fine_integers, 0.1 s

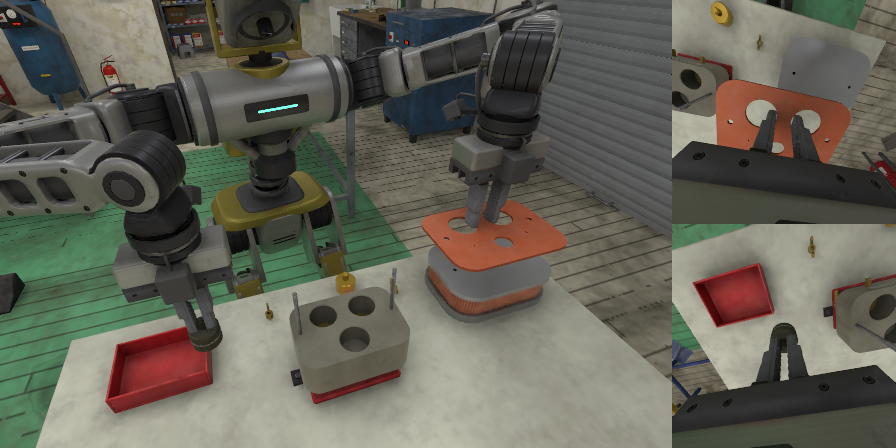R 387 -214 163, 0 0 -100, 14 99 0, 10. L 435 193 216, 0 -1 -100, 14 99 -1, 22. Base. Camera 734 -176 521, -74 33 -59, 43 90 -3
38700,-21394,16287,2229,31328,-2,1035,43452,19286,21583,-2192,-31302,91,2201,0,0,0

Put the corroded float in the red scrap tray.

35100,-25311,15187,2247,31378,-45,0,43444,19272,21623,-2193,-31316,74,0,-2,-2,-2
